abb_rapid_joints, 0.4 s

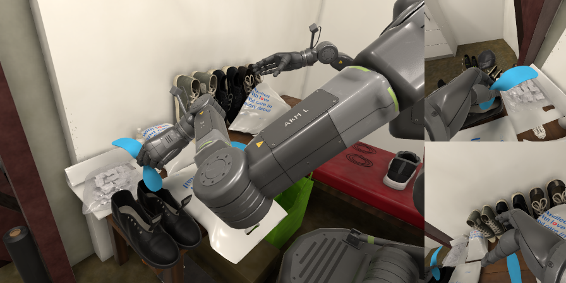R joints 33 44 -15 120 -131 46 -104, 570 -159 331, 27 85 -45, 95 -30 0, 96, tips 15 -12 123, 21 106 124, 4 106 125, -13 107 122, -28 104 102. L joints 48 43 -48 100 2 -97 141, 590 356 151, 55 3 -83, 4 -100 -1, 0, tips 16 -51 123, 15 -69 125, 6 -46 63, -10 -43 56, -22 -42 51. Torso joints 108. Camera 55 689 558, 58 -65 -49, -73 -69 5
T_ROB_R: MoveAbsJ [32.6,43.9,-15.5,120.5,-130.9,46.2,-103.7], vmax, fine, tool0;
T_ROB_R: g_MoveTo 96.0;
T_ROB_R: Set_thumb [14.9,-12.0,123.1];
T_ROB_R: Set_index [21.1,105.6,124.2];
T_ROB_R: Set_middle [3.9,106.3,125.3];
T_ROB_R: Set_ring [-12.6,106.7,121.6];
T_ROB_R: Set_little [-28.1,104.3,102.2];
T_ROB_L: MoveAbsJ [48.3,42.8,-48.1,100.5,2.2,-96.7,141.0], vmax, fine, tool0;
T_ROB_L: g_MoveTo 0.0;
T_ROB_L: Set_thumb [15.9,-50.9,123.5];
T_ROB_L: Set_index [14.9,-68.5,124.6];
T_ROB_L: Set_middle [6.1,-45.8,63.5];
T_ROB_L: Set_ring [-10.1,-43.0,56.0];
T_ROB_L: Set_little [-22.4,-42.2,51.0];
Set_torso [107.8];

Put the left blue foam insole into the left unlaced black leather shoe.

T_ROB_L: MoveAbsJ [44.3,42.3,-49.1,98.6,-2.6,-91.9,145.9], vmax, fine, tool0;
T_ROB_L: g_MoveTo 0.6;
T_ROB_L: Set_thumb [16.8,-61.9,119.2];
T_ROB_L: Set_index [16.5,-57.5,121.8];
T_ROB_L: Set_middle [6.2,-45.4,63.1];
T_ROB_L: Set_ring [-10.2,-43.0,55.8];
T_ROB_L: Set_little [-22.1,-42.3,51.1];
